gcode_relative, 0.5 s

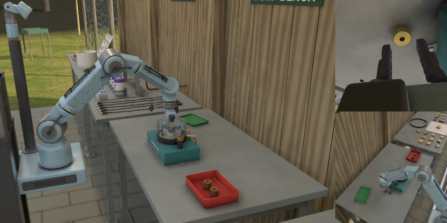R 622 5 48, 0 -1 -100, -16 -99 1, 36. Base. Camera 103 -1548 671, 30 90 -32, 95 -32 -1

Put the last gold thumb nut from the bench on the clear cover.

G91 G1 X0.6 Y-0.9 Z-13.6 A0.5 B0.1 C0.2 S36.1
